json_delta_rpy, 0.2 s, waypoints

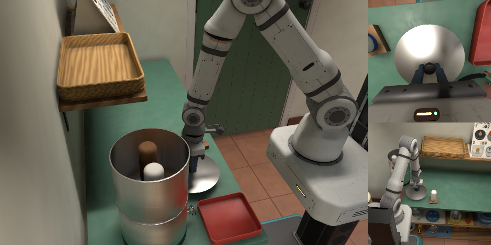R 421 -135 61, 0 1 -100, -1 100 1, 29. Camera 664 576 797, -23 -77 -59, -96 27 2

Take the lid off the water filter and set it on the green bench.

{"arm": {"position": {"x": 0.1, "y": 0.0, "z": -19.2}, "rotation": {"roll": -0.3, "pitch": 0.0, "yaw": -0.5}, "grip": 0.00}}
